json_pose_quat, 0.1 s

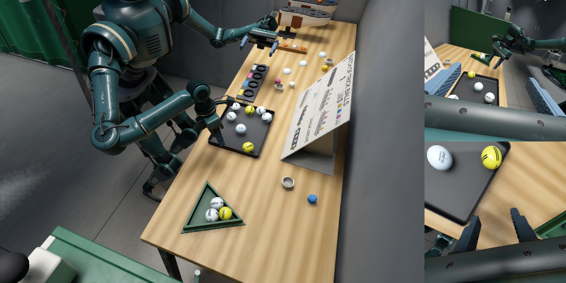R 465 -242 96, 32 4 -95, 68 -71 20, 51. L 480 130 250, 0 -100 -7, -100 -1 3, 110. Base. Camera 690 -840 794, -25 61 -75, 92 38 0
{"right": {"position": [0.465, -0.242, 0.096], "rotation": [0.044, 0.911, 0.379, 0.158], "gripper": 0.051}, "left": {"position": [0.480, 0.130, 0.250], "rotation": [0.488, 0.526, -0.508, 0.476], "gripper": 0.110}, "base": [0.000, 0.000, 0.000]}

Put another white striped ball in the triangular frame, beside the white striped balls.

{"right": {"position": [0.454, -0.190, 0.095], "rotation": [0.017, 0.922, 0.349, 0.169]}, "left": {"position": [0.480, 0.130, 0.249]}}
